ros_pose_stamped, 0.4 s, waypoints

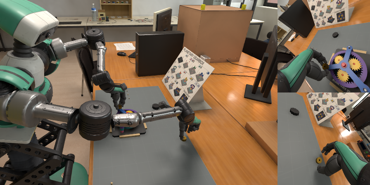R 738 -149 782, 0 0 -100, 71 71 0, 48, tips 15 16 124, 24 78 126, 6 78 125, -10 40 66, -22 39 60. L 454 59 828, 0 -1 -100, -61 -79 1, 19, tips 15 -30 124, 23 -63 125, 6 -63 125, -10 -41 58, -21 -40 53. Base. Camera 401 -784 1377, 16 86 -49, 98 -17 2
right_pose: {position: {x: 0.7378, y: -0.1489, z: 0.7816}, orientation: {x: -0.382, y: -0.924, z: 0.001, w: 0.002}}
right_gripper: {position: 0.0476}
right_thumb: {thumb_x: 0.0151, thumb_y: 0.0158, thumb_z: 0.1244}
right_index: {index_x: 0.0236, index_y: 0.0785, index_z: 0.1258}
right_middle: {middle_x: 0.0062, middle_y: 0.0783, middle_z: 0.1253}
right_ring: {ring_x: -0.0099, ring_y: 0.0401, ring_z: 0.0664}
right_little: {little_x: -0.0215, little_y: 0.0387, little_z: 0.0600}
left_pose: {position: {x: 0.4543, y: 0.0588, z: 0.8275}, orientation: {x: 0.947, y: -0.321, z: 0.004, w: 0.006}}
left_gripper: {position: 0.0187}
left_thumb: {thumb_x: 0.0147, thumb_y: -0.0295, thumb_z: 0.1240}
left_index: {index_x: 0.0232, index_y: -0.0633, index_z: 0.1252}
left_middle: {middle_x: 0.0060, middle_y: -0.0631, middle_z: 0.1249}
left_ring: {ring_x: -0.0097, ring_y: -0.0413, ring_z: 0.0579}
left_little: {little_x: -0.0213, little_y: -0.0403, little_z: 0.0530}
base: {forward: 0.0000, left: 0.0000, turn_left: 0.000}

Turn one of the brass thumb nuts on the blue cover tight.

right_pose: {position: {x: 0.7377, y: -0.1491, z: 0.7821}, orientation: {x: -0.382, y: -0.924, z: 0.000, w: 0.002}}
right_gripper: {position: 0.0472}
right_thumb: {thumb_x: 0.0151, thumb_y: 0.0155, thumb_z: 0.1243}
right_index: {index_x: 0.0236, index_y: 0.0781, index_z: 0.1258}
right_middle: {middle_x: 0.0063, middle_y: 0.0789, middle_z: 0.1252}
right_ring: {ring_x: -0.0099, ring_y: 0.0404, ring_z: 0.0658}
right_little: {little_x: -0.0213, little_y: 0.0387, little_z: 0.0601}
left_pose: {position: {x: 0.4546, y: 0.0592, z: 0.8277}, orientation: {x: 0.989, y: -0.146, z: 0.001, w: -0.003}}
left_gripper: {position: 0.0194}
left_thumb: {thumb_x: 0.0164, thumb_y: -0.0293, thumb_z: 0.1241}
left_index: {index_x: 0.0236, index_y: -0.0642, index_z: 0.1256}
left_middle: {middle_x: 0.0059, middle_y: -0.0641, middle_z: 0.1249}
left_ring: {ring_x: -0.0097, ring_y: -0.0415, ring_z: 0.0609}
left_little: {little_x: -0.0214, little_y: -0.0398, little_z: 0.0549}
base: {forward: -0.0001, left: 0.0003, turn_left: 0.000}
